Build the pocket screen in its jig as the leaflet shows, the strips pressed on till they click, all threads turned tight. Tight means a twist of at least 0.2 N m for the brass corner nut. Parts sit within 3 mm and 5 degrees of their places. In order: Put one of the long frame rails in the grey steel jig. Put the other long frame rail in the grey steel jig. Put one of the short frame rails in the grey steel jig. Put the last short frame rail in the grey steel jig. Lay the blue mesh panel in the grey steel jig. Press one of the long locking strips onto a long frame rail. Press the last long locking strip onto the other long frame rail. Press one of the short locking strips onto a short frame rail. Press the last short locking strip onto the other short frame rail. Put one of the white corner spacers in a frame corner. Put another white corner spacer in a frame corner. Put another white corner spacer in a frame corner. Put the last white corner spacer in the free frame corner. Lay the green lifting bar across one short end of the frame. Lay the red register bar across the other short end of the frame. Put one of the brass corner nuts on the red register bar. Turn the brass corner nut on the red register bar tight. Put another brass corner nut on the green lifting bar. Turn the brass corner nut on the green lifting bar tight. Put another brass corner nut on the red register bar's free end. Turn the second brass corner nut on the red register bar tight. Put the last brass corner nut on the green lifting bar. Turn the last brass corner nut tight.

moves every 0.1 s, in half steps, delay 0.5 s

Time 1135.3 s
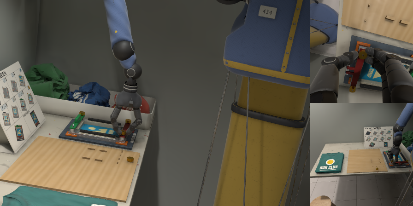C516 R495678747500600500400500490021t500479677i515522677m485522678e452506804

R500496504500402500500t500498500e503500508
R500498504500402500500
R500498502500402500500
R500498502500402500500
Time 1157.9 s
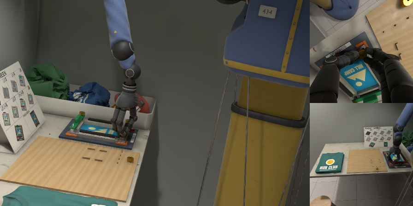C516 R494678748500600500425500434013t500482677i515518678m485517678e452505803

R502498500500504500500i500504500m500504500
Rt500498499
Ri500501500
R502496502500492500500
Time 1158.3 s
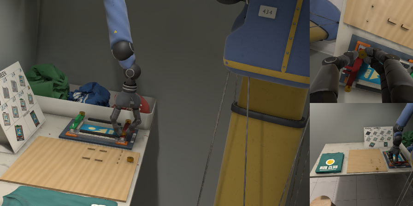C516 R494678747500600500401500488018t500479677i515519678m485519678e452506804

R502496502500460500500t500499500
R502498502500424500500
R502498502500406500500
R502498504500402500500
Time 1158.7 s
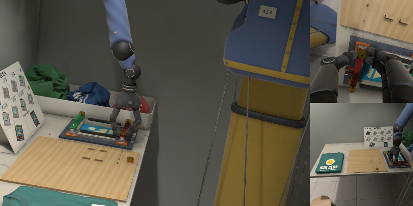C516 R494678747500600500400500490023t500477677i515523678m485522678e452506804

R502498502500400500500
R502498502500400500500
R500498502500402500500e503500508
R500496502500402502500
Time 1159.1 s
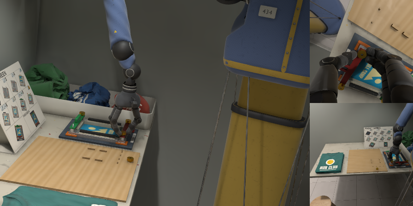C516 R494678748500600500414500448024t500476676i515523678m485523678e452506804

R500496500498402500500
R502498502500402500500
R500498500500402500500
R500498500500400500500
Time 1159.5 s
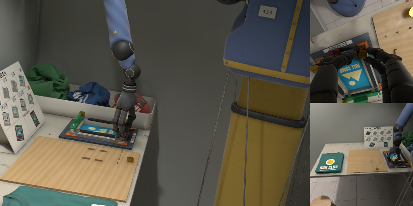C516 R494678748500600500469500405024t500476676i515523678m485523678e452505804

R500498500500402500500
R500498498500402502500
R502498498500402502500
R502498500500402500500
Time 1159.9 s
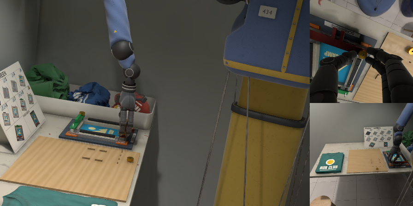C516 R493678748500600500539500408024t500476676i515523678m485523678e452505804

R502496498500402500500e502500506
R502496498500402500500
R504498498500402500500
R504498500500402500500
